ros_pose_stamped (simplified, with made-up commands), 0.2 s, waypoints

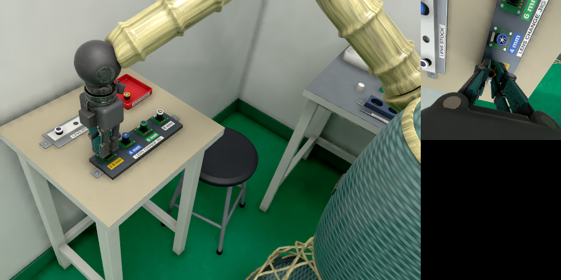R 693 267 855, 0 1 -100, -100 1 0, 13. Base. Camera 230 625 1480, 33 -63 -71, -80 -59 15
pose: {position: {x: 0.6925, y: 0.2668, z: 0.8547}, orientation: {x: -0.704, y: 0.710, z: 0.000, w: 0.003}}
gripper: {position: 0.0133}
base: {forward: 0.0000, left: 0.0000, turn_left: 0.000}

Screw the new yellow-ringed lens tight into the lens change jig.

pose: {position: {x: 0.6927, y: 0.2668, z: 0.8545}, orientation: {x: -0.793, y: 0.609, z: 0.001, w: 0.003}}
gripper: {position: 0.0245}
base: {forward: 0.0002, left: 0.0000, turn_left: 0.000}
